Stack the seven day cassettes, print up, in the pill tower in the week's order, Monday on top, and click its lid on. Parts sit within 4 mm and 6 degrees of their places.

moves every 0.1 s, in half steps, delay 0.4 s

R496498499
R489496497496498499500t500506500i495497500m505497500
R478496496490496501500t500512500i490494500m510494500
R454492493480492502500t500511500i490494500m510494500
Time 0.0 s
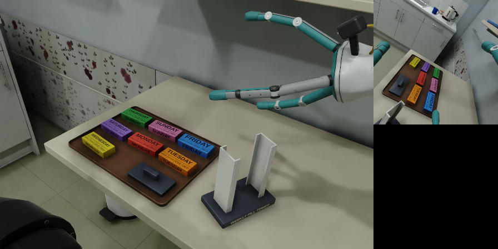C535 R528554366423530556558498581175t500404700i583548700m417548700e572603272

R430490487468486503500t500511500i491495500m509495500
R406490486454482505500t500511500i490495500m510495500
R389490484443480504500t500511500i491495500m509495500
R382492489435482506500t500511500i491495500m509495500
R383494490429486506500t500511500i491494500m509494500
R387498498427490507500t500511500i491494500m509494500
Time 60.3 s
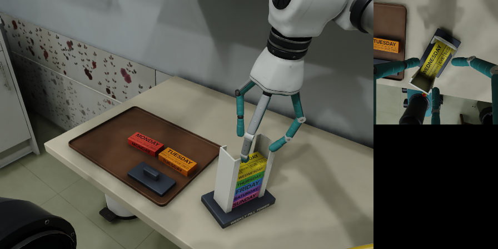C535 R536588363495599513548513414065t500460700i534520700m466519700e570536272

R420496546546550501500t500498500m498501500
R426528547539552514500m499501500
R434562544530554525500t500499500
R441590542520554532500
R443610542511556536500e498510565
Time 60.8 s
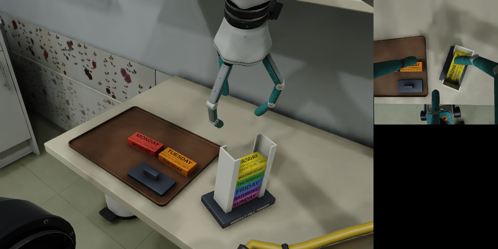C535 R525573372511592538530534411077t500455700i539523700m461522700e566528274

R444624543501556539500e491512584
R443628546493556540500e485512598
R441628546486554537500
R444618545482550530500
R449604540480542525500
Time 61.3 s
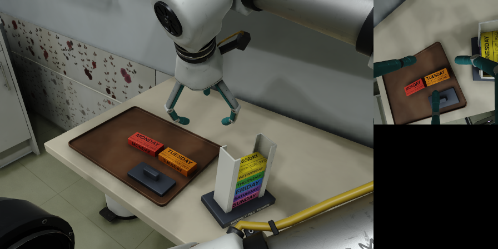C535 R513585382516585551490552415078t500454700i539523700m460523700e565526284

R460582533482534518500
R469560524485524513500
R479538514490516509500
hold
hold
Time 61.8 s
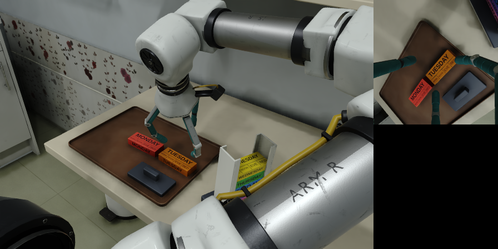C535 R502610391511592538449538423078t500454700i539523700m460523700e560528307

hold
hold
R498504501494500500500
R497512503487500500500
R497526505479502498500e487508533
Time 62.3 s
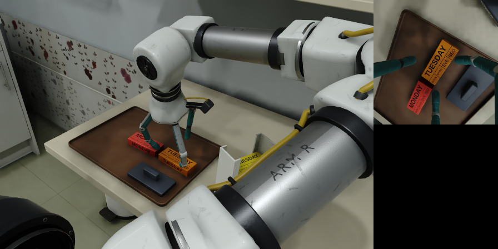C535 R498619393509595530438529427078t500454700i539523700m460523700e557532316

R496536507475502499500t500503500i497498500m502499500
R497542505475502499500i496498499m504498499
R497542503481500499500t500508499i489494498m511494498
R498536501487500500500t500504500i497498500m503498500
R498530499t500504500i496498500m503498500
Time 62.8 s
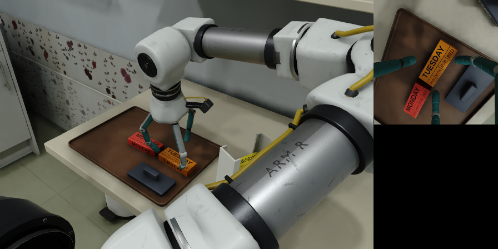C535 R498622393509597523438524425078t500454700i539523700m460523700e556533318

Rt500501500i502501501m499501501
hold
hold
Rt500502500i497498500m502498500
Rt500508500i492495500m507496500
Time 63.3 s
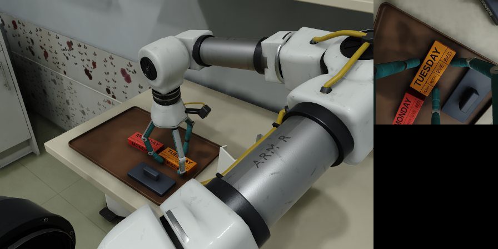C535 R498630393509599512438515423062t500462699i531518699m468519699e554536325

Rt500511500i489494500m510494500
Rt500506500i495497500m510494500
Rt500503499i497497499m502497499
Rt500510497i489491496m508493497
Rt500518495i481486493m516488494
Rt500520495i479486493m520486493
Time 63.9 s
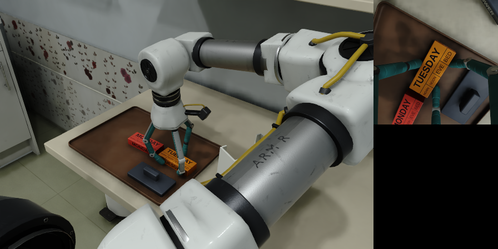C535 R498630393509599512438515423052t500466700i527516700m472517700e554537326

Rm517487494
hold
Ri490486495m510488496
hold
hold
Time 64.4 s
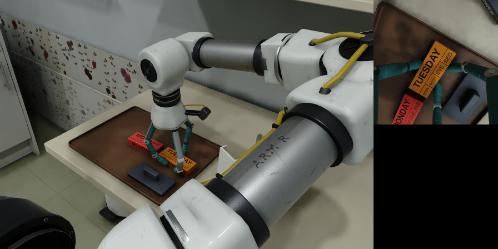C535 R498630393509599512438515423039t500467699i516515698m482515697e554537326

R498484499502500499500
R498468499506500498500m508487496
R500440494514496498500
R504420486524492497500
R519402474534480494500i491485495e535460404
R533394463540470488500
R545392454542458479500
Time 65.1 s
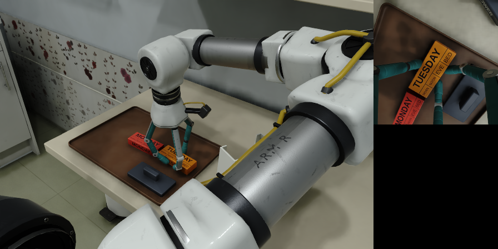C535 R498628393510599513438517424037t500467699i514515697m485515697e554536325

R551394448538452474500
R553396447528448467500i492484495m507486496
R556398448517448464500e534502373
R556400450505446459500e521500392
R557402452494446458500
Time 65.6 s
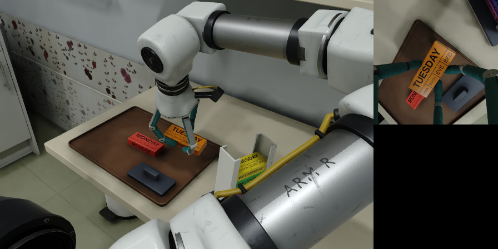C535 R504608389512592539454539421036t500467699i514515697m485515697e560529307

R559412454482446461500
R562422455474446468500
R566440454467446478500
R566458456460446491500i493483495m507485496
R567482458455450503500
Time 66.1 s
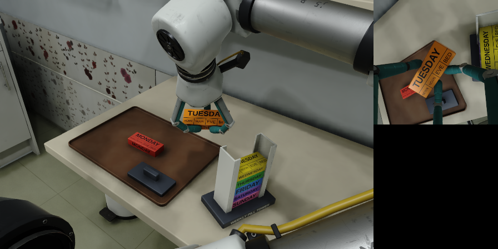C535 R516588380517584551497552415036t500467699i514515697m485514697e566528282

R564500463451454512500e515532494
R559518466453458518500
R552528470458464519500
R536536479471474515500i494484496m505486496
R521536486482484509500
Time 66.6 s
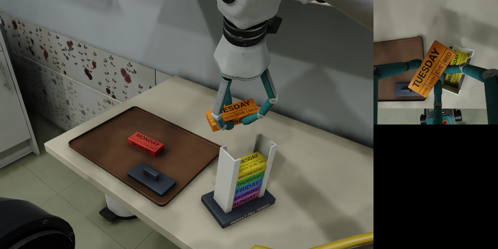C535 R529580370509594534533529410036t500466699i514514697m485514697e568532273

R508526491
hold
hold
hold
hold
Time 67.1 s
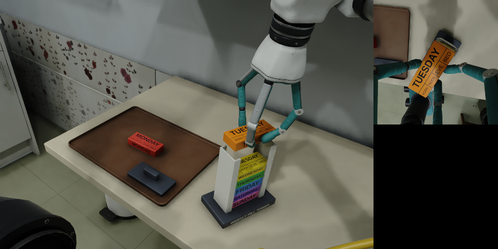C535 R536586364494599512549514414036t500466699i514514697m485514697e571538275

R498502499i495484496m504485497
R498506499
R498510499
R498512499
R498512499
R498512499
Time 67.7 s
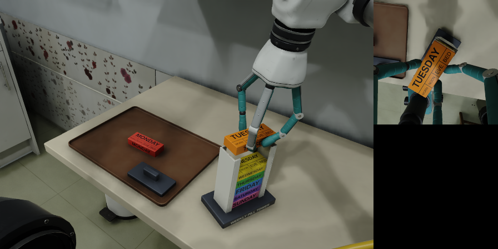C535 R537588363493599511550513414036t500466699i514514697m485513697e571539275

R498508499
hold
R496500499
Ri496483496m503485497
hold
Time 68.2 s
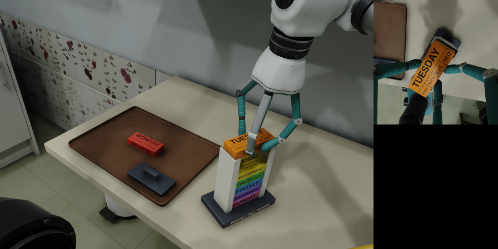C535 R537591363493599511549513414036t500466699i514514697m485513697e572540274

hold
R498510499
R498524499499500502500
R498540499
R498546501e506518492
R498542501
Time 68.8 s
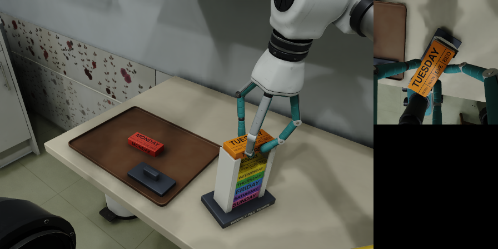C535 R537591363493599511550513414036t500465699i515513697m484513697e572540274

R498532499t500516497i495491498m504492499
R498518499t500505499i499496499m501496499
R499508496t500499500i501500500m499500500
Rt500499500
Rt500499500i502501500m498501500
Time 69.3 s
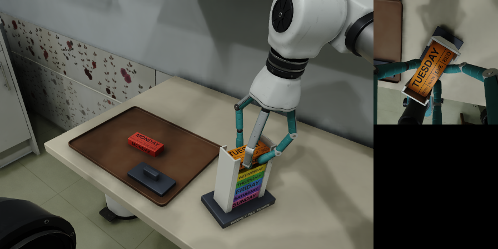C535 R537599363492599510549513414037t500465699i515513697m484513697e573543274

Rt500498500i503501500m497501500
Rt500495500i508503501m492503501
Rt500494500i514505501m487505501
Rt500497501i513504502m489504502
Rt500501500m493502501
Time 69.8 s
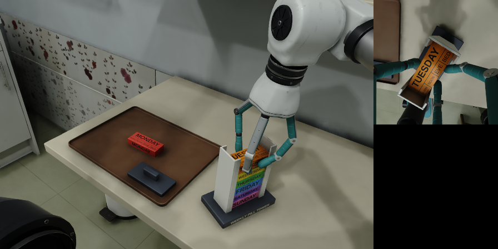C535 R537601362492599510549513414041t500462699i516515697m483514697e573544273

R498488499t500503500i504500501m496501501
R498474499t500504500
R498450499
R498426499
R490416501505502496500t500499500i502501500m498500500
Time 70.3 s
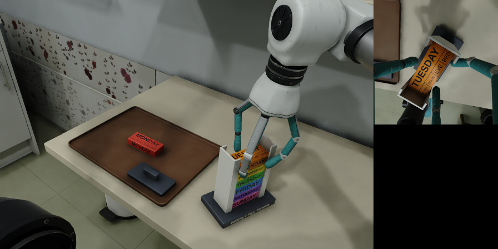C535 R537601362492599510549513414064t500458699i532519699m469519699e573544273

R476420509513508494500
R454438522524518489500t500496500i504502500m497502500e490468493
R432460537537528483500i503502500e486464496
R412480549545536483500t500496500i504502500m496503500e484460503
R398500559552542485500t500497500
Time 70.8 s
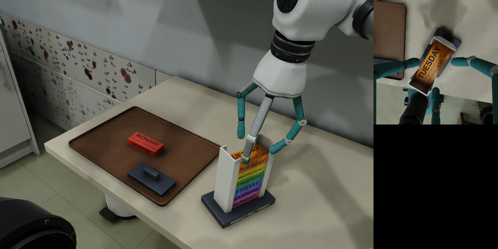C535 R537590363493599512549514414065t500461700i534519699m466519699e572541274

R389520568551546496500t500497500i503502500m497502500
R383538576546550509500t500498500m498501500
R378556581538552522500e472464591
R381570585527554536500e467474610
R381582585517554543500e458482627
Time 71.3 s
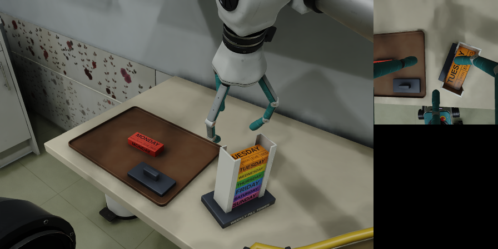C535 R524584373509593537532532411076t500455700i539522699m462523699e569533275

R385588586505554544500e454500643
R387590585493552542500e442508652
R390590586484552538500e431518658
R396586580478548533500e428526646
R410576570476542526500e431534628
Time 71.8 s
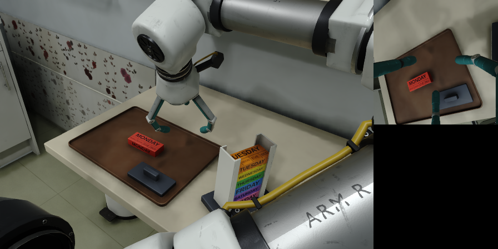C535 R503594389511585552497553415079t500454700i540523699m460523699e562525295

R429562556478534519500e440532601
R447544540482524511500
R464528525488516508500
hold
hold
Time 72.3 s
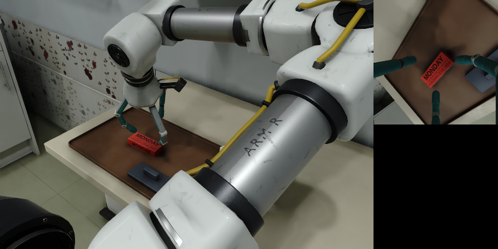C535 R481614407505592539453536419079t500454700i540523699m460523699e548527325

hold
hold
R499504502496500499500
R497512503489500497500
R497524505477500494500
R495534506473502493500t500503500i498499500m502498500
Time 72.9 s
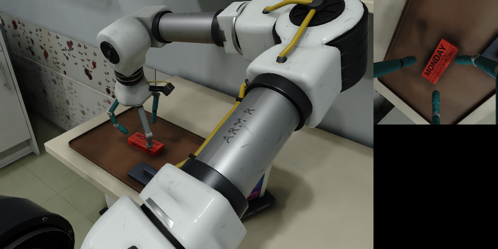C535 R475619410504595531444528422079t500454700i540523699m460523699e541530336

R495542506473502493500i496498500m504497500
R495544504479502494500t500508499i489494499m510494499
R496538501486500496500t500504500i497498500m503499500
R498528499t500503500i497498500m504498500
R499516498i501500501m499501501
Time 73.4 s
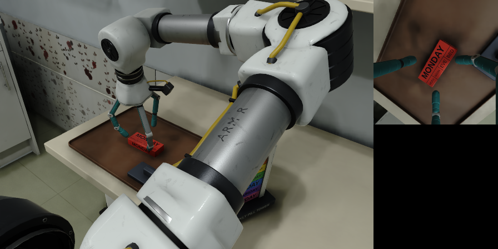C535 R475623411506597523445522420078t500455700i540523699m461523699e538532340

hold
hold
Rt500502500i497499500m503498500
Rt500508501i492496500m508495500
Rt500512501i489494500m511494500
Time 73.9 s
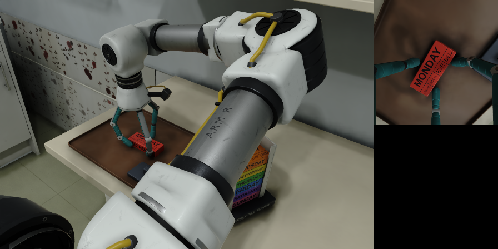C535 R475630411509599513445515418063t500461699i533519699m468519699e535537345

Rt500507500i489493500m511493500
Rt500505498i496496498m505496498
Rt500512496i489492495m511492495
Rt500519494i481487492m519487492
Rt500520495m518486493
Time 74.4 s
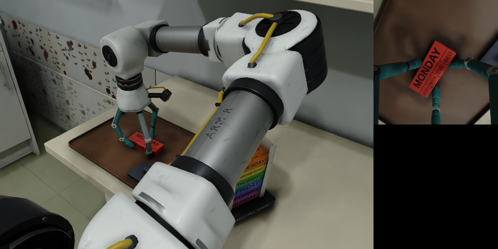C535 R475630410509599513445516418051t500466701i527517700m473517700e535537345

hold
hold
R498484499502500501500m510487496
R498468499504500501500
R502444493513498502500
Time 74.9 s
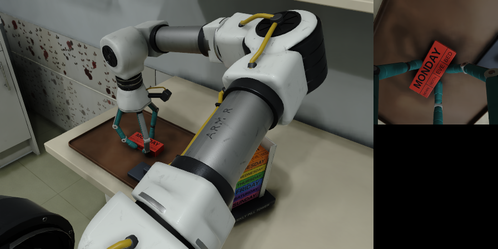C535 R475630410509599513445516418039t500468699i517515697m484515697e535537345

R510428485524494503500
R528416469535484500500
R548410451543472496500
R570412434545462489500e598460357
R586416423542456481500e601472339
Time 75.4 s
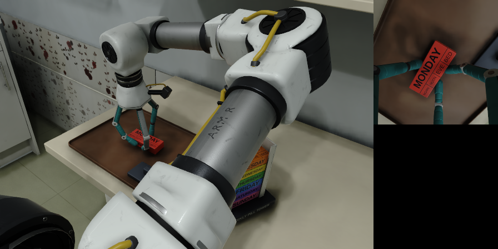C535 R475627410508599515445517418037t500468699i515515697m485515697e536535343

R596420416534454473500e591482334
R602422414522452467500e578496338
R604422413509452460500
R604424415497452455500
R606426415487450456500
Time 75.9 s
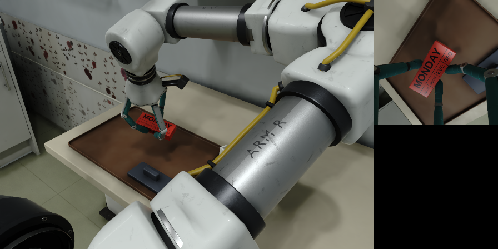C535 R486609403506590543462542418037t500468699i515515697m485515697e551526320

R609430416476450461500e537528377
R608438421465450473500
R605446426458452485500
R596456437452454499500
R588466443450456508500
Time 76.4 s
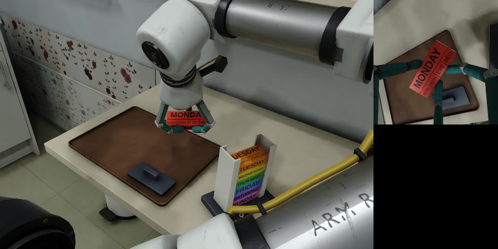C535 R505595388511584553498553415037t500468699i515515697m485515697e564527290

R576482453452462514500
R564496461459468516500
R544512471470476513500
R526520482481486508500e507516496
R510518491
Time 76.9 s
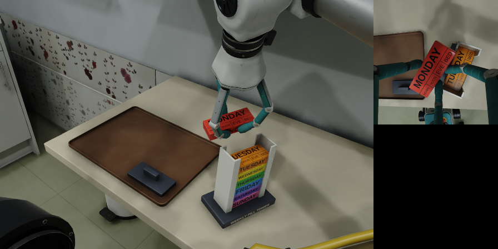C535 R528585370506595531536527411037t500468699i515515697m486515697e569534274

hold
R498502499
hold
hold
hold
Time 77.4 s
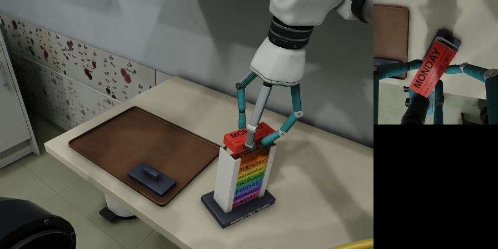C535 R536587363494599511548513413037t500468699i515515697m486515697e571538274

R498500501
R498506501
R498514501498498501500
R498522499
hold
R496510499500500500500
hold
